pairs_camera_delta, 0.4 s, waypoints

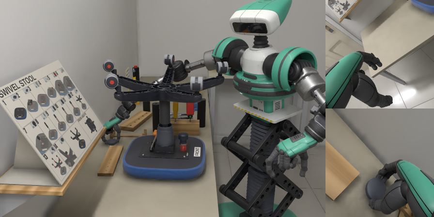R -277 173 1863, 2 94 33, -99 7 -14, 47, tips 16 14 124, 24 76 125, 6 75 125, -10 40 60, -21 39 55. L 371 190 1030, 1 95 32, 99 2 -10, 72, tips 15 -3 124, 24 -90 125, 7 -90 125, -10 -40 66, -21 -39 59. Base. Camera 777, -2 -95 -32

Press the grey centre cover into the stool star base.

R: position x=+1 y=-12 z=-4 rotation rx=+0.0 ry=+0.1 rz=+0.0 grip=-14 thumb thumb_x=+3 thumb_y=+36 thumb_z=-10 index index_x=-2 index_y=-19 index_z=-4 middle middle_x=+0 middle_y=-19 middle_z=-6 ring ring_x=+0 ring_y=+1 ring_z=-3 little little_x=+0 little_y=+1 little_z=-3 | L: position x=+0 y=+0 z=+0 thumb thumb_x=+0 thumb_y=+0 thumb_z=+0 ring ring_x=+0 ring_y=+0 ring_z=-1 little little_x=-1 little_y=+0 little_z=+0 | base forward=+0 left=+0 turn_left=+0.0
